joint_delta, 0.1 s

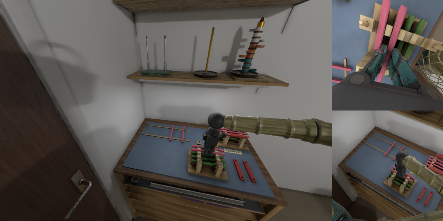R joints 114 68 60 126 -87 -79 -16, 581 -324 124, 0 0 -100, -95 31 0, 18. Torso joints 672. Base. Camera 140 -11 695, 86 -9 -51, -11 -99 0

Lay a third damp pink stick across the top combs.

R518500505499518486502511 B500500500
